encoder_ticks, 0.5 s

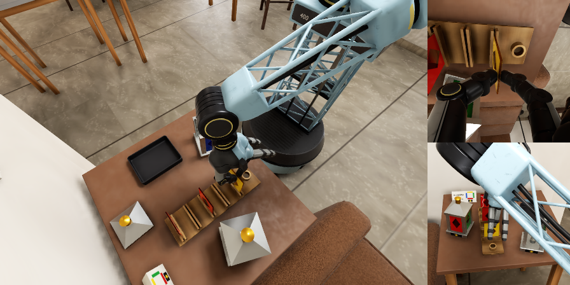R joints -43 63 -52 91 67 68 150, 755 191 123, -10 21 -97, -99 3 11, 0, tips 0 -13 176, 30 124 157, 0 10 179, -30 125 157. Torso joints 589. Camera 949 326 718, -31 -39 -87, -76 65 -2
1555,2770,1452,3083,2811,2817,3751,0,0,-13,176,30,124,157,0,10,179,-30,125,157,589

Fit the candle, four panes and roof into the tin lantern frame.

1528,2709,1387,3097,2768,2867,3814,0,0,-8,174,30,114,165,0,3,176,-30,117,163,588
